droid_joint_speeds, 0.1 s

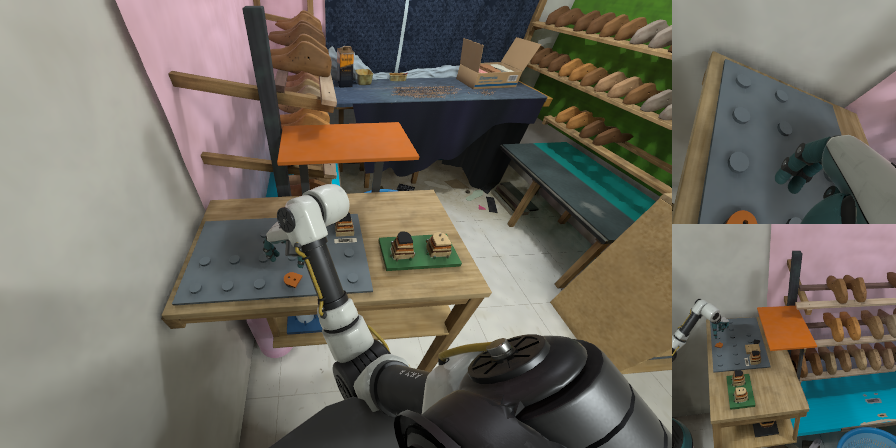R joints 22 -2 116 19 -106 -25, 480 -160 106, 0 0 -100, 81 59 0, 57, tips 15 11 124, 24 83 125, 6 83 125, -10 40 66, -21 39 59. Torso joints 457. Base. Head -31 44. Camera 61 -46 624, 62 -38 -69, -52 -85 0

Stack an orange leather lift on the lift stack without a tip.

[-0.17, 0.01, -0.12, -0.01, 0.27, -0.10, 0.41, 0.000, 0.000, 0.000, 0.000, 0.000, 0.000, 0.000, 0.000, 0.000, 0.000, 0.000, 0.000, 0.000, 0.000, 0.000, 0.000, 0.000, 0.000, 0.00, 0.00, 0.00]
